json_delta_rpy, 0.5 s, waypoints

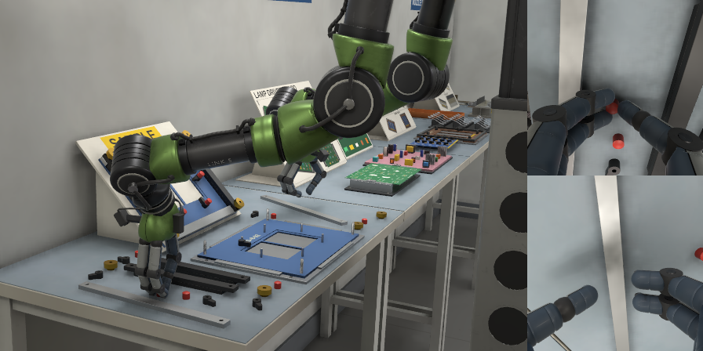R 444 -352 34, 1 2 -100, 40 91 2, 29, tips 0 -24 130, 12 22 130, -12 22 130. L 433 275 11, 0 0 -100, 4 -100 0, 3, tips 0 11 145, 12 -9 147, -12 -9 147. Base. Camera -227 1228 468, 43 -87 -22, -89 -45 3

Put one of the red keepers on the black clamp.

{"right": {"position": {"x": 0.0, "y": 0.1, "z": 0.1}, "thumb": {"thumb_x": 0.0, "thumb_y": -0.2, "thumb_z": 0.1}, "index": {"index_x": 0.0, "index_y": 0.7, "index_z": 0.2}, "middle": {"middle_x": 0.0, "middle_y": 0.7, "middle_z": 0.2}}, "left": {"position": {"x": -0.5, "y": -57.3, "z": 43.5}, "rotation": {"roll": 0.0, "pitch": 0.0, "yaw": -7.7}, "grip": 0.00, "thumb": {"thumb_x": 0.0, "thumb_y": -5.5, "thumb_z": -1.5}, "index": {"index_x": 0.0, "index_y": 3.3, "index_z": -1.6}, "middle": {"middle_x": 0.0, "middle_y": 3.9, "middle_z": -1.7}}}
